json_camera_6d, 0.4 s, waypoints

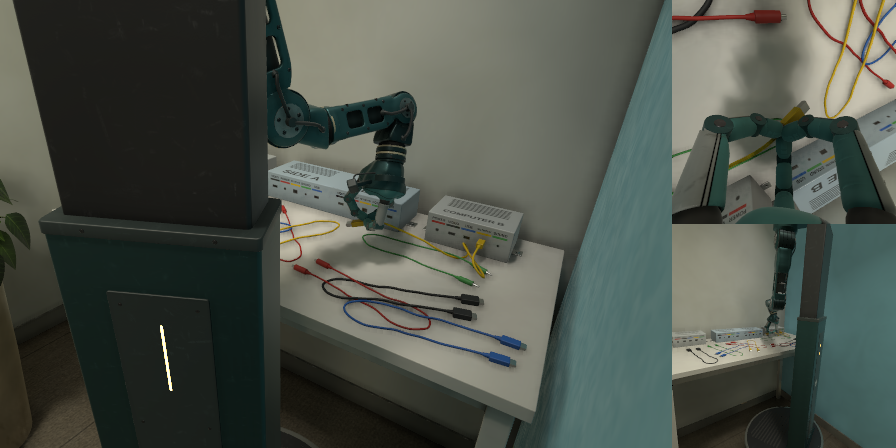R 63 -3 920, -29 75 60, -17 -66 73, 1, tips 0 -10 136, 5 3 132, -9 5 135. Base. Camera 454, 5 -90 -43
{"arm": {"position": [0.063, -0.003, 0.920], "rotation": [-0.942, -0.108, -0.316, -0.171, -0.657, 0.734], "gripper": 0.001, "thumb": [0.000, -0.010, 0.136], "index": [0.005, 0.003, 0.132], "middle": [-0.009, 0.005, 0.135]}, "base": [0.000, 0.000, 0.000]}

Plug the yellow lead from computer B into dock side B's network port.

{"arm": {"position": [0.045, -0.018, 0.939], "rotation": [-0.942, -0.311, 0.129, 0.329, -0.768, 0.550], "gripper": 0.000, "thumb": [0.000, -0.002, 0.131], "index": [0.000, 0.000, 0.130], "middle": [0.001, -0.001, 0.129]}, "base": [0.000, 0.000, 0.000]}
